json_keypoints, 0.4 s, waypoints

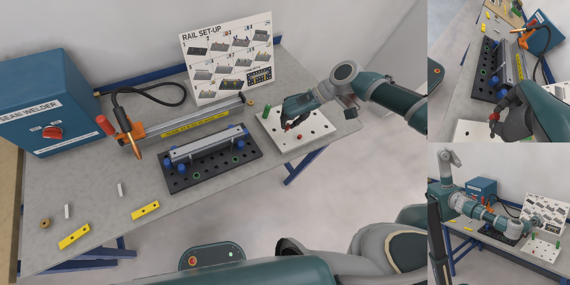R 473 -330 142, 0 -1 -100, 9 100 0, 3, tips 15 33 124, 16 58 126, 6 45 63, -10 42 56, -22 42 51. Base. Head -9 59. Camera 118 -17 702, 50 -7 -86, -15 -99 0
{"arm": {"points": [472.1, -329.1, 262.4, 471.6, -341.3, 142.4, 473.8, -318.1, 142.3], "thumb": [14.8, 33.3, 124.2], "index": [15.7, 58.4, 125.5], "middle": [6.5, 44.9, 62.9], "ring": [-10.3, 42.3, 56.0], "little": [-21.9, 41.7, 50.7]}, "base": [0.0, 0.0, 0.000], "head": [-0.150, 1.035]}

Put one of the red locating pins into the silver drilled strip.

{"arm": {"points": [507.6, -203.8, 273.5, 506.8, -214.2, 153.5, 508.6, -194.3, 153.5], "thumb": [16.0, 48.2, 119.5], "index": [17.8, 44.1, 120.8], "middle": [6.5, 45.0, 62.9], "ring": [-10.3, 42.8, 55.5], "little": [-21.2, 40.9, 51.2]}, "base": [0.1, 0.2, 0.000]}
